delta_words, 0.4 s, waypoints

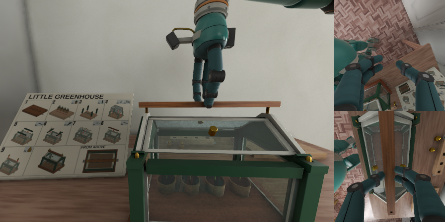R 82 8 236, 1 100 3, 4 -3 100, 18, tips 0 -18 145, 12 18 146, -12 18 146. L -328 -66 -88, 0 100 0, -79 1 61, 28, tips 0 23 146, 12 -22 146, -12 -22 147. Base. Head -38 8. Camera 247, 0 14 99, 100 0 0

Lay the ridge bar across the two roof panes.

R down 3 away 1 close 15t500526487i500478491m500478491 L open 1t500500500i500500500m500500500 B500500500
